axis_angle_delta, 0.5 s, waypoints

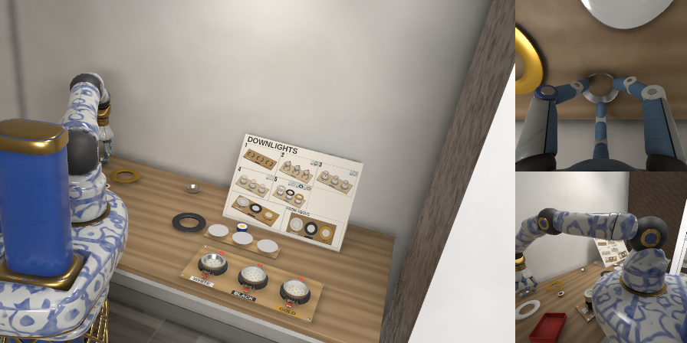R 672 159 19, 0 1 -100, 72 69 1, 41, tips 0 -28 146, 25 14 146, -25 14 146. Base. Camera -986 -443 899, 89 -1 -45, 5 -99 13

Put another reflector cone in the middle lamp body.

position: -1.5 -1.5 6.1; rotation: -0.15 0.94 -0.31 0.1; gripper: 2.6; thumb: 0.0 0.7 -0.3; index: -1.0 -0.6 -0.4; middle: 1.1 -0.6 -0.4
base: 0.0 0.0 0.0
